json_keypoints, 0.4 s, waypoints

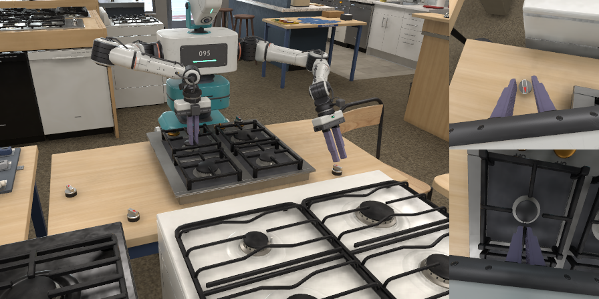R 381 -117 897, -1 1 -100, -2 100 1, 8. L 629 377 871, 47 17 -87, 35 -94 0, 34. Base. Camera 1678 -459 1529, -84 30 -45, 33 94 2
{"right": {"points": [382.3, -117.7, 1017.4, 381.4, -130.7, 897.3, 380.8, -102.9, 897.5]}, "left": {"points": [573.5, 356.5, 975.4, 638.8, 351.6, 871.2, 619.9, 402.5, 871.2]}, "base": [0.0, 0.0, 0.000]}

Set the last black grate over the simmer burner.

{"right": {"points": [384.0, -118.1, 1015.2, 381.5, -127.4, 895.2, 381.1, -107.4, 895.3]}, "left": {"points": [571.4, 357.5, 966.0, 636.7, 352.1, 861.9, 618.3, 403.1, 861.8]}, "base": [-0.1, 0.0, 0.000]}
